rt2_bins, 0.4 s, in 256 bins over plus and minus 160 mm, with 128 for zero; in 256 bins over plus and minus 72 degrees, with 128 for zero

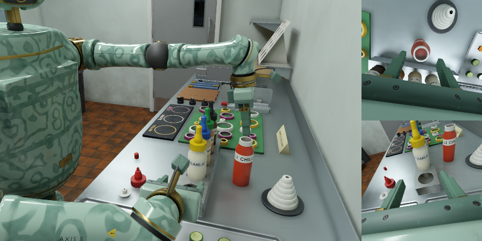R 551 -119 1023, -1 95 -30, 100 0 -1, 72. L 677 129 1074, 18 -1 -98, 0 -100 1, 62. Base. Camera 666 -598 1387, -23 89 -39, 97 26 2

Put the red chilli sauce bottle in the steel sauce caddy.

0 128 128 128 128 128 128 88 129 129 114 128 127 128 110 128 128 128
